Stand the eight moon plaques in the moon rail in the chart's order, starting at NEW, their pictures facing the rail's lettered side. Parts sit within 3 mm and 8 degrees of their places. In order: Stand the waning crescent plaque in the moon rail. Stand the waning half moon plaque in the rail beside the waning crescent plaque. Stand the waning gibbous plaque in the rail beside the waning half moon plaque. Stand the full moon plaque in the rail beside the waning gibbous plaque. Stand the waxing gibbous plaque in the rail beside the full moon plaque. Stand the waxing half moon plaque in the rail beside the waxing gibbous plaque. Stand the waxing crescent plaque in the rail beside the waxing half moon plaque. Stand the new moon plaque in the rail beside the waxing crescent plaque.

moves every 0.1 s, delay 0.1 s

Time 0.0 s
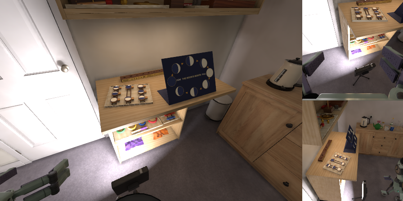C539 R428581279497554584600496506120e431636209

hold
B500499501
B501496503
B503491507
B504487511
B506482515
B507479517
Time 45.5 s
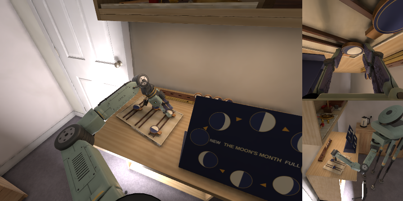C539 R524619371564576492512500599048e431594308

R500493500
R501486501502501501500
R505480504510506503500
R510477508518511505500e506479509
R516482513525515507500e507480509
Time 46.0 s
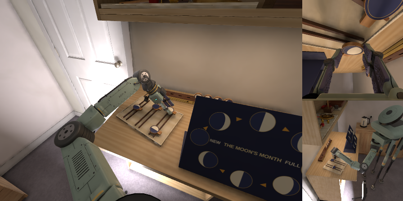C539 R526612373562579496518491598048e431591309

R520488518529517508500e512485512
R523494520530518508500e512489511
R523496521530518508500
R524498521531519508500
R525499522531518509500
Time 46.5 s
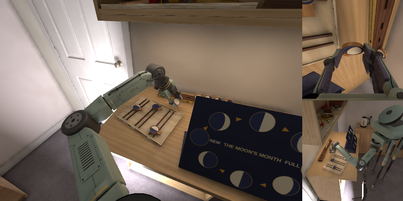C539 R537607383552583521551450570048e437583315

R525500522531518509500
R525500522530518509500e510497507
R526501522530519509500
R526500522530519509500
R527501522531519508500
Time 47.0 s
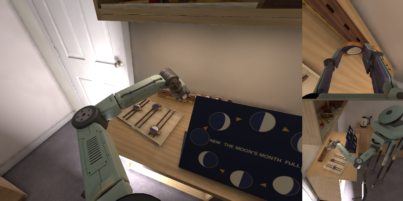C539 R551607394551572547576437514048e443582320

R525501521529517508500e508504505
R519501516523514506500
R513501511516509504500
R506502505508504502500
hold
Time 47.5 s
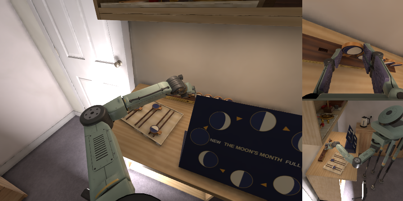C539 R561607403557557560581449472048e448584322

hold
R499500500
hold
R500502500
R500503500500501500500
R500504500
R499505500
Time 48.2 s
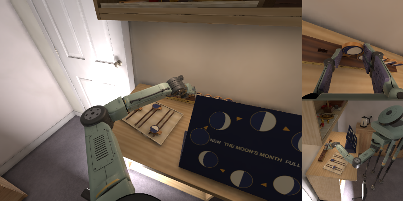C539 R561608403557556560581450469048e448585322

R500506500
R500506500
hold
hold
hold
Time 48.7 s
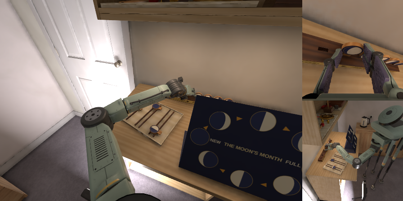C539 R561610403557556560581450469048e448586322

R500501500
R500503500
R500504500
R500503500500500500510
R500502500500500500506
hold
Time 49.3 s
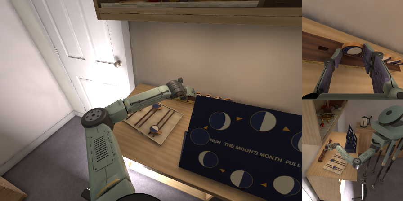C539 R561611403557556560581450469049e448587322

hold
R499500500
R497497497
R494493494
R490489490
